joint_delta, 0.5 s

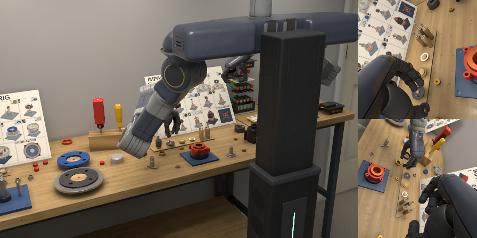R joints 53 70 -64 87 93 -88 -44, 494 -203 275, 0 -1 -100, 28 96 -1, 19, tips 17 23 106, 17 70 108, 6 44 75, -10 40 66, -21 39 59. L joints 35 38 -62 83 51 -67 -30, 525 77 93, 1 -1 -100, -57 82 -2, 28, tips 15 -25 124, 24 -68 125, 6 -67 125, -10 -41 66, -21 -39 60. Torso joints 670. Base. Camera -915 649 743, 86 -36 -36, -40 -92 -2

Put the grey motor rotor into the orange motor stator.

R500501501501501499501501t500499500i500500500m500500500r500500500l500500500 L489569540378591525412497t500498501i500502500m500501500r500500500l500499500 B500500500
